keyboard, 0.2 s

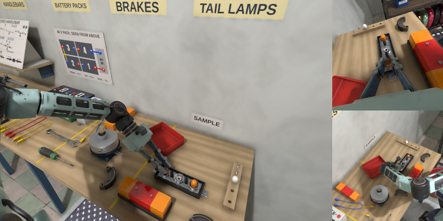R -13 555 451, 64 68 -34, -48 1 -88, 20. Camera 608, 0 55 84, 100 1 0

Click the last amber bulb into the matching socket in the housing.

> z14
